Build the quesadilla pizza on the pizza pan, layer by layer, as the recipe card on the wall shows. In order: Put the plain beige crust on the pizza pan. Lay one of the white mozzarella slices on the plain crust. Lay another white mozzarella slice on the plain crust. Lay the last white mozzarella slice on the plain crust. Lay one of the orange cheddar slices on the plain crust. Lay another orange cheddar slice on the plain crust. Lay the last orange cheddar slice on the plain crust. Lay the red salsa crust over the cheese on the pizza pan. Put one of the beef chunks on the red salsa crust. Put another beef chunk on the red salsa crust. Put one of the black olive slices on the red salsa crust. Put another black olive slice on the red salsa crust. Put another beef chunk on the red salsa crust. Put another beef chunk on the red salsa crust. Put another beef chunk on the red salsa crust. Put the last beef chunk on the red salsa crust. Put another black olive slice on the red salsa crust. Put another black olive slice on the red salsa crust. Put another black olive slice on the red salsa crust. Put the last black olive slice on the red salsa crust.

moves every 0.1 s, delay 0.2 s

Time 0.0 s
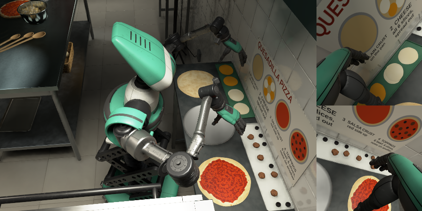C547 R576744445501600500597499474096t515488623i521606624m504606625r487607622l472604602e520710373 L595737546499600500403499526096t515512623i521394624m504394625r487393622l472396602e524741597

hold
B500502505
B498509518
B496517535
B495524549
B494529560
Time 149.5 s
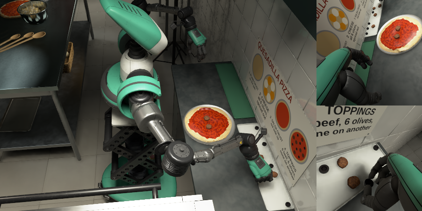C547 R609783408510599507564499423007t517530606i518561608m506543571r490541563l478539557e516711384 L548734558500600500434500576062t515492624i524415625m506414625r491460566l479461559e474706633

R477500549500484500500m500500501r500500501l500500501
R476500549500484500500
R476500550501483501500e507500504
R476500550500483501500e510499505
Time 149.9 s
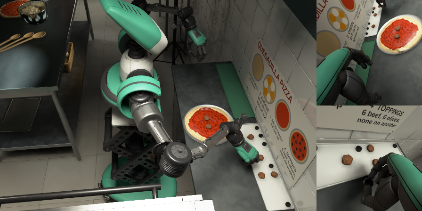C547 R599783430508599509581499441007t517530606i518561608m506543572r490541564l479540558e515712383 L548734558500600500434500576062t515492624i524415625m506414625r491460566l479461559e474706633

R477500549500484500500e513500507
R476500549500484500500e515500508
R476500549501483500500e518499512
R477500550501483500500i500499500e521500515
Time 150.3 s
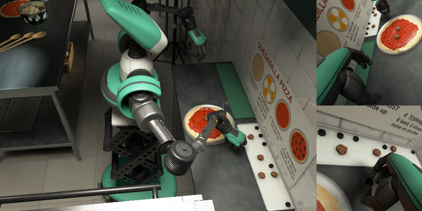C547 R589783451505599511592499462007t517530606i518561608m506543572r490541565l479540558e519712385 L548734558500600500434500576062t515492624i524415625m506414625r491460566l479461559e474706633

R477500550500484501500
R477502547500485501500
R479508542500487500500
R484513533501490500500
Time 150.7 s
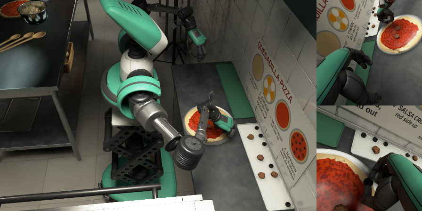C547 R579783472502599512599500485007t517530606i518561608m506543572r490541565l479540558e528712392 L549734558500600500434500576062t515492624i524415625m506414625r491460566l479461559e474706633

R491517519
R497516507e507506509
R499509501
hold
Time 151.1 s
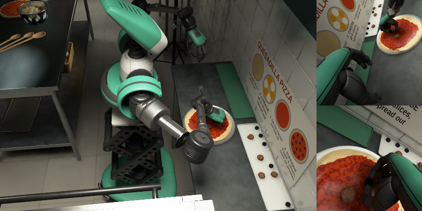C547 R572788486500599512600500499007t517530606i518561608m506543572r490541565l479540558e536716399 L549734558500600500434500576062t515492624i524415625m506414625r491460566l479461559e474706633

R500500500
R500500500
Rm500501501r500499501
R500499500t500498500i500502499l500499501
R500498500t499495501i499506500m500500501
